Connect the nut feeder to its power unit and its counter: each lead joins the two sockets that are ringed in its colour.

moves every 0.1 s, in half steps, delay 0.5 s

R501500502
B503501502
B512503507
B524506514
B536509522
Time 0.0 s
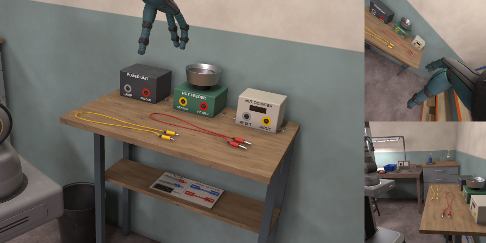C523 R494543440500600500568500573081t513490603i518589604m503590605e404517424

B546511528
B554514533
B560516536
B563517539
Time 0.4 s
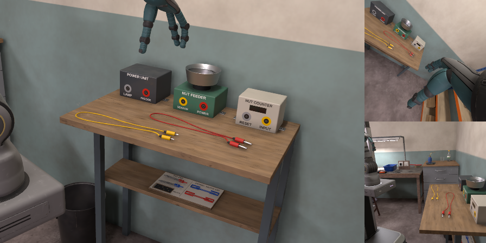C523 R495543444500600500567500574081t513490603i518589604m503590605e404517426

B564517539
B563516538
B559515536
B553514533
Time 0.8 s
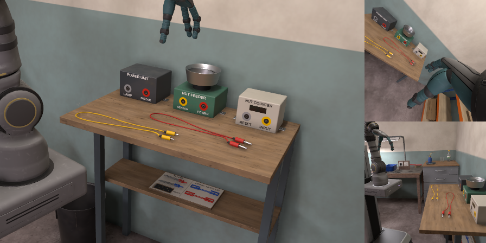C523 R503543471500600500561500580081t513490603i518589604m503590605e413517443

B544512527
B534509521
B523505514
B511502507
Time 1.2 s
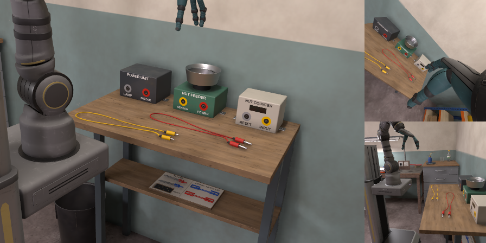C523 R509543508500600500551500586081t513490603i518589604m503590605e423517469

hold
hold
hold
hold
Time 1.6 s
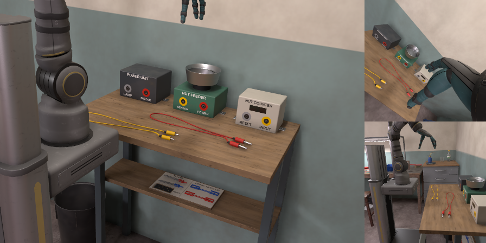C523 R511543532500600500544500590081t513490603i518589604m503590605e428517489

R518524503t500501501i500499501m500498500
R534552502499502498500t500507501i500493501m500493500
R554584505499504498500t500511501i500488501m500488500
R566606505497506497500t500515501i500490500m500488500
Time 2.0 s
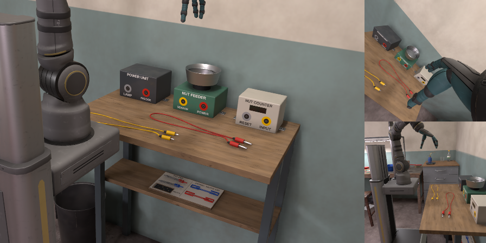C523 R511543534500600500544500590081t513490603i518589604m503590605e429517492

R573618505497506497500t500513500i500494499m500488500
R575624505496506495500t500512500i500493499m500488500
R572626504498506494500t500512500i500490500m500488500
R571628502498508494500t500513500i500489500m500488500
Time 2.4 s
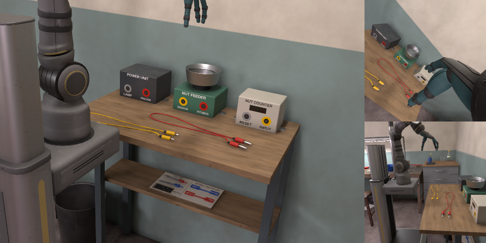C523 R514548534500600500544500590078t513494604i518583606m503585605e430517493

R569630500496508495500i500488500m500490500
R567630501t500503500i500495500m500495500
R565632500496506495500t500503500i500494500m500497500
R563632500498506494500t501509498i500493499m500496499
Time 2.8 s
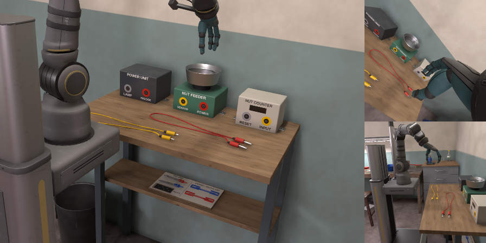C523 R525567535502600499547500588049t513509605i518572606m503570605e436517500

R561634501498508494500t500501500i500497500m500499500
R558632499499508496500t500499500
R556634500497508497500
R552630499497506497500
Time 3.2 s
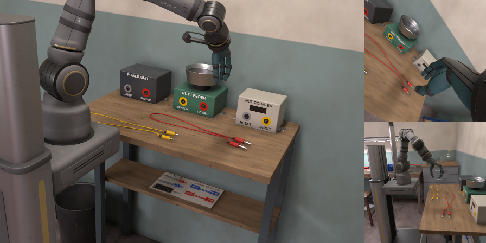C523 R537588535504600497550501586028t513519605i518561606m503559605e447520510

R542612500498504494500
R532588501499504496500
R519552501
hold
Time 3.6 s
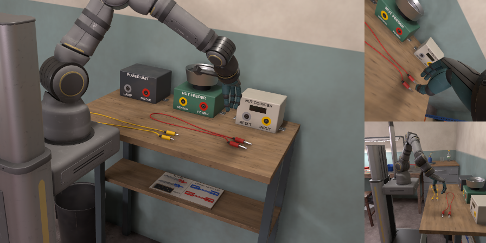C523 R547611535506600495554501584023t513522604i518557606m503558605e461527518

R502508501
hold
R501500502
hold
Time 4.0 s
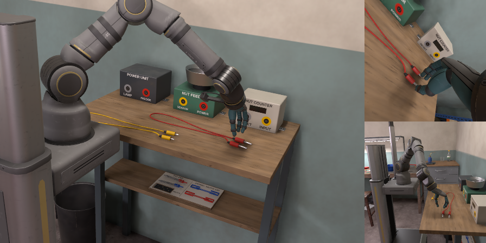C523 R554629534508600494556501583024t513521604i518557606m503558605e473537520

hold
hold
hold
R493514512
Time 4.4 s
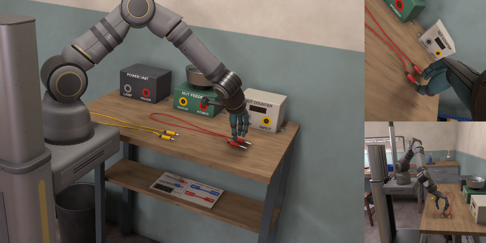C523 R555631534508599494557501582024t513521604i518557606m503558605e475539521

R488528522499498498500
R483540528
R487542525e508516514
R492538515
R496530507
R499520502
hold
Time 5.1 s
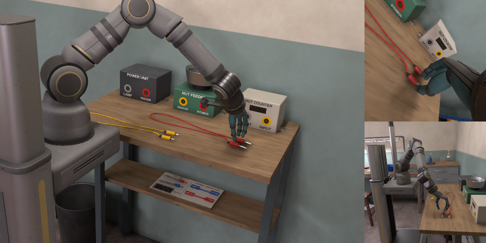C523 R554633536508599494556500583024t513521604i518557606m503558605e475539521

hold
Rt500503500i500496500m500498500
Rt500505500i500494500m500495500
hold
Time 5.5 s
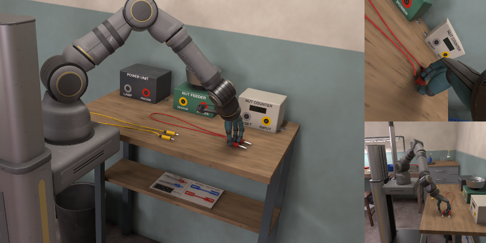C523 R552639539509599494556500583024t513521604i518557606m503558605e476541523

Rt500504500i500492499m500495500
Rt500504500i500492499m500495500
Rt500504500m500495500
Rt500501500i500498500m500499500
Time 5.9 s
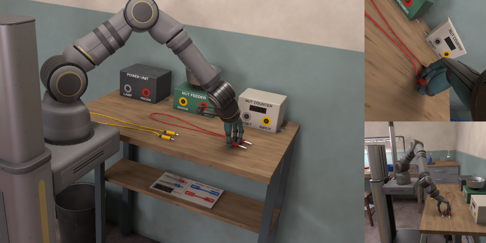C523 R552640539509599494556500583023t513521604i518557606m503557605e477542523

Rt500505498i500496498m500499499
Rt501510496i500494497m500498498
Rt501511496i500492497m500497498
hold
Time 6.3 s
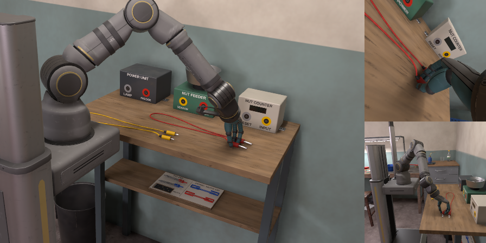C523 R552640539509599494556500583013t513526605i518551606m503551605e477542523

hold
hold
hold
R497486503500498500500
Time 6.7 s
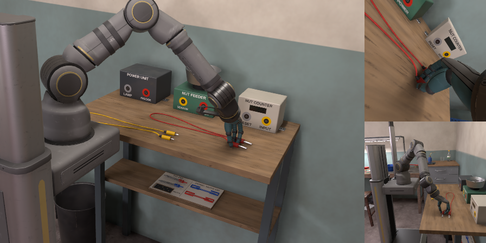C523 R552640539509599494556500583011t513527604i518550605m503551605e477542523

R495472506500494500500
R488466514498482501500
R482472522496470501500
R475478528497460503500
R472480533497456503500
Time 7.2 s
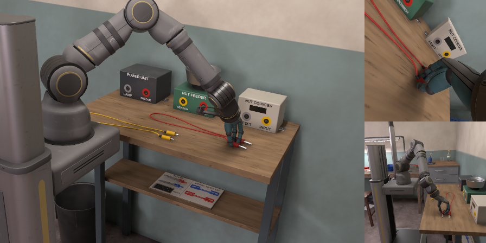C523 R552640539509599494556500583010t513527604i518550605m503551605e477542523

R470482534495454504500
R469484536494454502500
R469484536494454502500
R469484536496454501500
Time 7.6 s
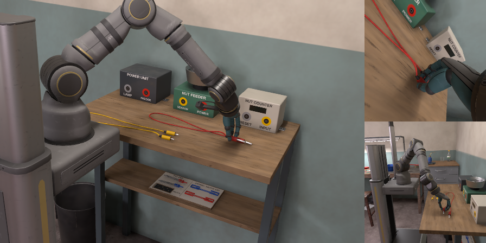C523 R550635542510599494546501589010t513527604i518550605m503551605e475540523

R469486534496454501500
R469486534496454501500
R469488536494452500500
R469490536494452500500
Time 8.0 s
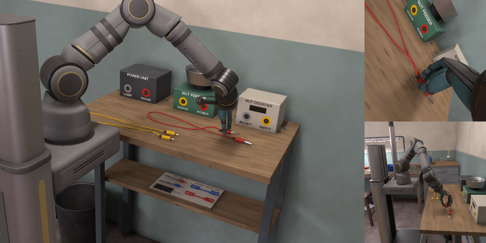C523 R545632547510599494522504598010t513527604i518550605m503551605e474539524

R469494536496454499500
R470494534496454499500
R470496534496454499500
R469496536496454499500e496510522
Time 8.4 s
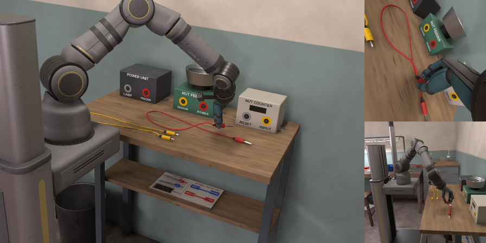C523 R540630553511599494495507600010t513527604i518550605m503551605e474539525

R469500536496454499500
R469502534496454499500
R469502534495454497500
R469504534497454497500
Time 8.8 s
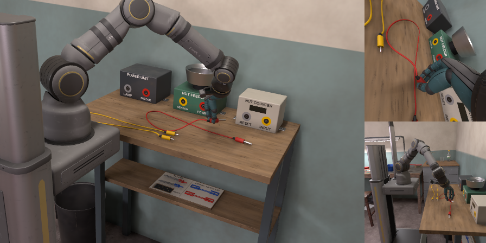C523 R535629559514599494468510594010t513527604i518550605m503551605e473540527

R469504534497454497500
R470506534497454497500
R472504533497456497500
R472504533497458497500
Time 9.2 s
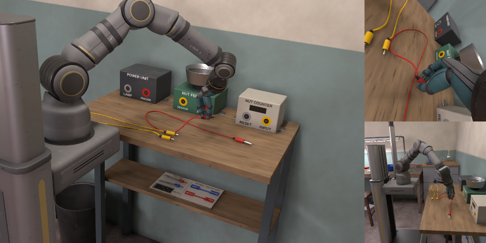C523 R530629565516599496445513582010t513527604i518550605m503551605e473542530

R479506535497464497500
R486506538498468499500
R498508542499478498500
R509508543500486500500
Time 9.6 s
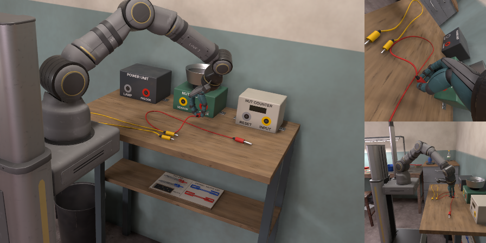C523 R525630571519598498425515565010t513527604i518550605m503551605e472544533

R511506538
R511504530
R507502517
hold
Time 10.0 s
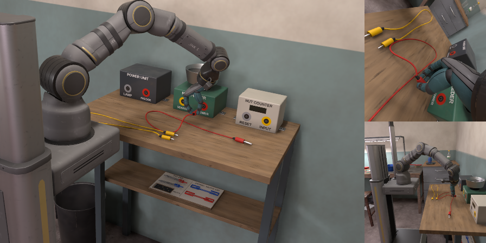C523 R522631577520598501414518547010t513527604i518550605m503551605e472546536

hold
hold
hold
R507498510
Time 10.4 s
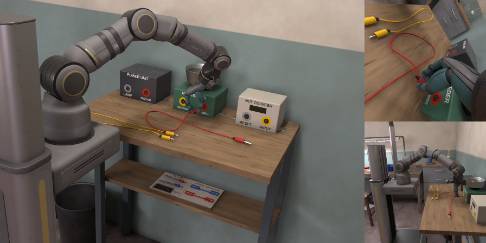C523 R523632583520598502412518543010t513527604i518550605m503551605e474552539

R513500521
R514500525
R513500521
R506500513502500499500
R504500507
hold
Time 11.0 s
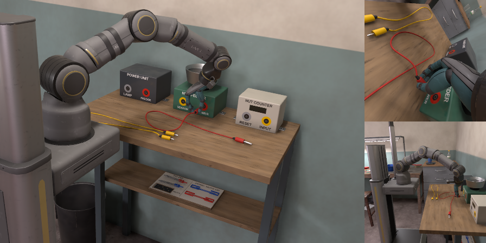C523 R524632584520598502412518544010t513527604i518550605m503551605e475553539

hold
hold
R504498507t502513496i499490496m501495498
R506498515t503522491i498484493m501491496
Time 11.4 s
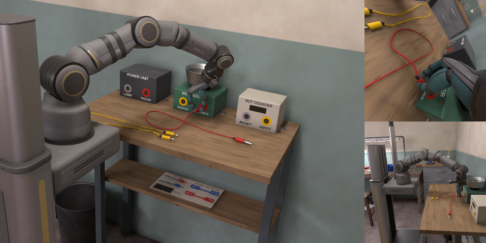C523 R526632587520598502412518543010t513527604i518550605m503551605e476558540

R508498521t504530486i498479490m500489495
R508500521m500489495
R507500517500498500500
R506500513
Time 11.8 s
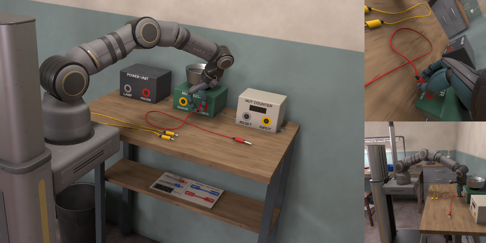C523 R526632588521598502412517544010t513527604i518550605m503551605e477558540

R505500511
R506500513500498500500
R506500513500496500500
R506500513
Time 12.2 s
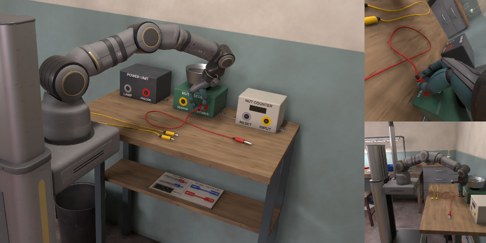C523 R527632590520598502412517544009t514528604i518549605m504550605e478561541

R505500515t501529486i497478489
R506500513499498498500
R503500511499496498500
R503500511500496500500
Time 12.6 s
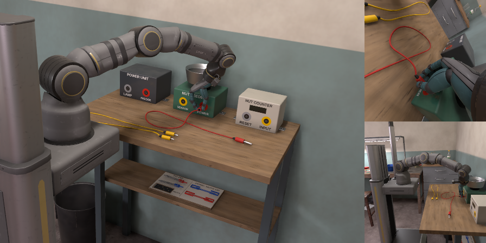C523 R527632591520598502411517542009t515528604i519549605m504550605e479564541

R503500511
R505500511500498500500
R505500511500496500500
R505500511
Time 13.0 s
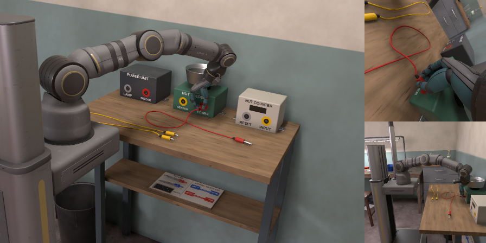C523 R528632592520598502410518541008t515528604i519549605m504550605e479567541

R503500511
Rt499528486
Rt501529485i498479490
R503500510
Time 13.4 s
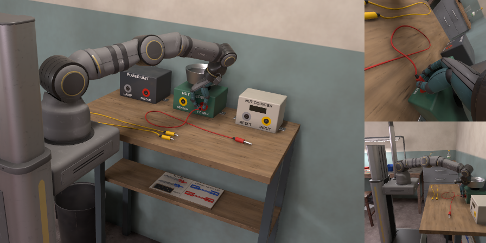C523 R528632593520598502410518539008t516528604i519550605m504549605e480571542

hold
hold
hold
R502500508502502499500
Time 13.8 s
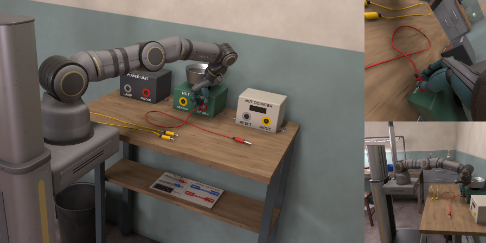C523 R529632594520598501409518537008t517529604i519550605m504549605e481575541

R502500506
R501500504504504499500
R499500502504506499500
R498500501
R500500500502506499500
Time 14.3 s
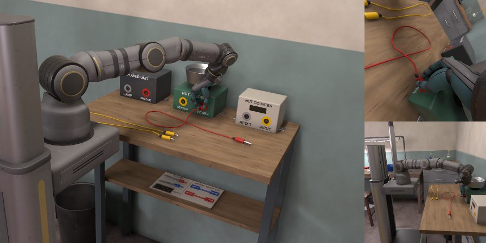C523 R529632594520598501409518537008t517529604i516550605m504550605e481576541

R500500500500506500500
R499500498500506500500
R499500496502506499500
R498500494502506499500
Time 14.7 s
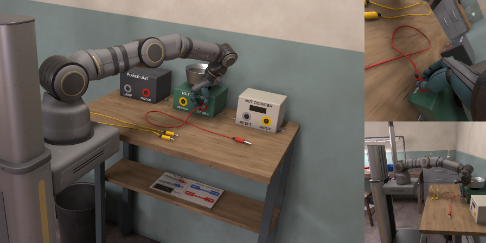C523 R529632593520598502410518539008t516529604i516550605m504550605e481571541

hold
hold
hold
hold
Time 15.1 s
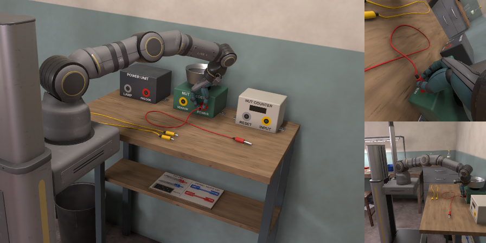C523 R528632593520598502411518541008t515529604i516550605m504550605e480568541

Rt502516494i501489496m500495498
Rt501500500i500499500m500499500
Rt500499500i500501500m500501500
Rt500499500i499502500m500501500
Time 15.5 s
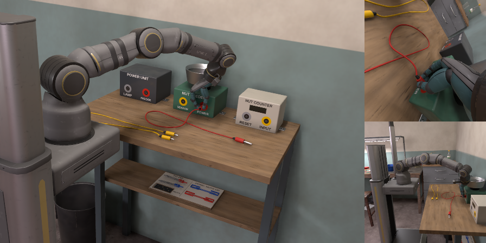C523 R528632593521598503412517544008t514529604i516550605m504550605e479565541

Rt500499500i499502500m500502500
Rt500498500i500502500m500503500
Rt500496500i501504500m500505500
Rm500504500
Ri502502500m500501500
hold
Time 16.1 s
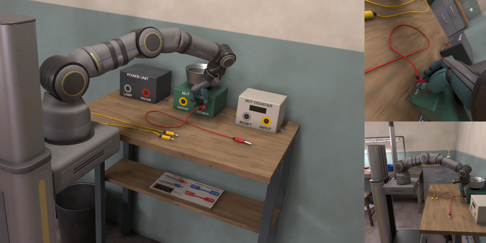C523 R528632592521598503412517544013t513526604i516552606m504552605e479565541

hold
hold
R493480492t499499500i500502500m500502500
R487462483500504500500
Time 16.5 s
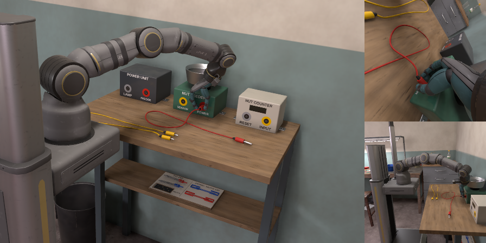C523 R528632592521598502412517544021t513523604i517556606m504557605e479565541

R493454471500514500500
R503464461501526502500e481442487
R518482457501538504500
R526494455501544504500
R532500455503548503500
R532504455503548503500
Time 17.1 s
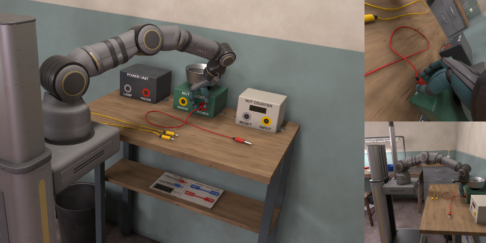C523 R527630591521598502412518544023t513522604i518557606m504557605e478561541

R533504457503548503500
R533506457503548503500
R535504456505548503500
R533504457505546503500
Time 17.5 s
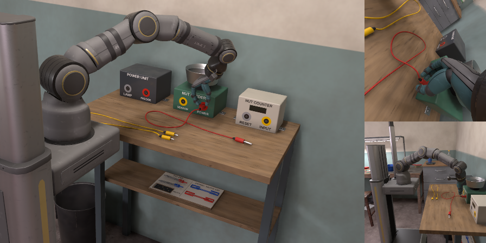C523 R529625585519598499421516560024t512522604i518558606m504558605e476553538

R533504457505546503500
R533504457505546503500
R533506457505548503500
R533504457504548501500
